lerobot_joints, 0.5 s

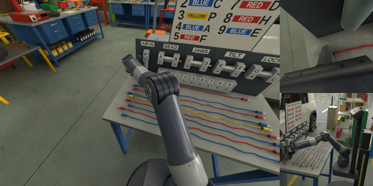R joints -40 56 42 -27 58 50, 655 397 32, 57 -1 -82, -1 -100 0, 0. Torso joints 325. Base. Camera 18 178 531, 66 20 -73, 29 -96 0
{"j1.pos": -40.5, "j2.pos": 55.7, "j3.pos": 41.7, "j4.pos": -26.6, "j5.pos": 57.7, "j6.pos": 50.3, "grip.pos": 0, "t1.pos": 325.1, "forward.pos": 0.0, "left.pos": 0.0, "turn_left.pos": 0.0}

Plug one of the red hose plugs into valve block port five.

{"j1.pos": -43.3, "j2.pos": 50.8, "j3.pos": 53.8, "j4.pos": -30.2, "j5.pos": 52.7, "j6.pos": 57.4, "grip.pos": 0, "t1.pos": 325.1, "forward.pos": 0.0, "left.pos": -0.1, "turn_left.pos": 0.0}
